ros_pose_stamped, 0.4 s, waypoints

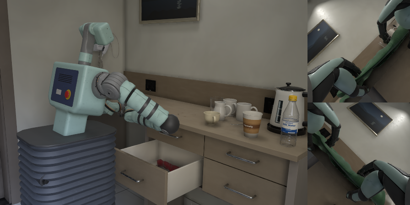R 474 -94 842, 74 10 -67, 66 7 75, 36, tips 13 11 105, 18 59 105, 3 60 105. L 477 40 843, 74 -11 -66, -66 8 -75, 28, tips 13 -18 104, 17 -58 105, 3 -59 106. Base. Camera -674 -1306 1259, 67 71 -20, 73 -69 2
right_pose: {position: {x: 0.4737, y: -0.0938, z: 0.8425}, orientation: {x: 0.606, y: 0.683, z: 0.311, w: 0.266}}
right_gripper: {position: 0.0357}
right_thumb: {thumb_x: 0.0128, thumb_y: 0.0109, thumb_z: 0.1048}
right_index: {index_x: 0.0176, index_y: 0.0585, index_z: 0.1052}
right_middle: {middle_x: 0.0034, middle_y: 0.0599, middle_z: 0.1053}
left_pose: {position: {x: 0.4766, y: 0.0401, z: 0.8431}, orientation: {x: -0.602, y: 0.684, z: -0.312, w: 0.267}}
left_gripper: {position: 0.0281}
left_thumb: {thumb_x: 0.0126, thumb_y: -0.0176, thumb_z: 0.1044}
left_index: {index_x: 0.0174, index_y: -0.0579, index_z: 0.1051}
left_middle: {middle_x: 0.0034, middle_y: -0.0587, middle_z: 0.1056}
base: {forward: 0.0000, left: 0.0000, turn_left: 0.000}

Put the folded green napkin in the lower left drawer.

right_pose: {position: {x: 0.4704, y: -0.0939, z: 0.8391}, orientation: {x: 0.613, y: 0.690, z: 0.293, w: 0.249}}
right_gripper: {position: 0.0209}
right_thumb: {thumb_x: 0.0128, thumb_y: 0.0197, thumb_z: 0.1048}
right_index: {index_x: 0.0176, index_y: 0.0506, index_z: 0.1053}
right_middle: {middle_x: 0.0034, middle_y: 0.0520, middle_z: 0.1054}
left_pose: {position: {x: 0.4743, y: 0.0401, z: 0.8398}, orientation: {x: -0.609, y: 0.692, z: -0.295, w: 0.251}}
left_gripper: {position: 0.0152}
left_thumb: {thumb_x: 0.0127, thumb_y: -0.0238, thumb_z: 0.1044}
left_index: {index_x: 0.0174, index_y: -0.0515, index_z: 0.1052}
left_middle: {middle_x: 0.0034, middle_y: -0.0492, middle_z: 0.1047}
base: {forward: -0.0001, left: 0.0000, turn_left: 0.000}
